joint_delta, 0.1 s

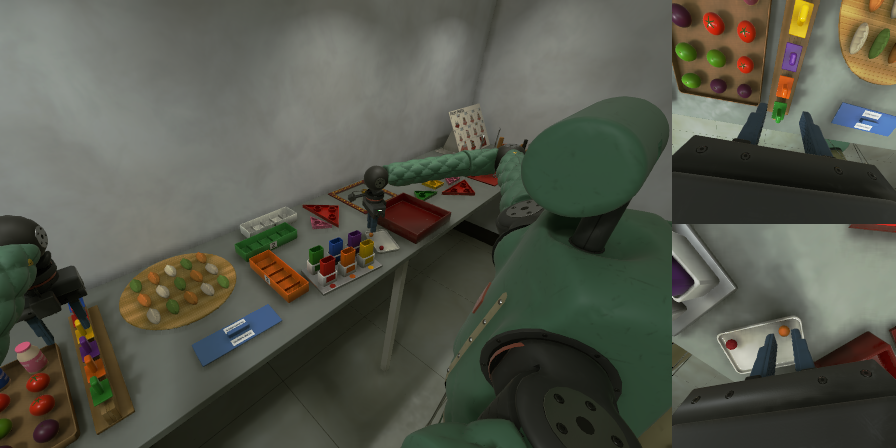R joints 59 88 -65 127 84 -85 -4, 545 -500 849, 0 0 -100, 68 -73 0, 22. L joints 98 50 -92 87 -85 94 16, 870 351 1003, 0 0 -100, -37 -93 0, 46. Torso joints 574. Base. Camera 227 491 1515, 36 -76 -54, -90 -44 2

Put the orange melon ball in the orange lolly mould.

R497500498499497504500500 B500500500
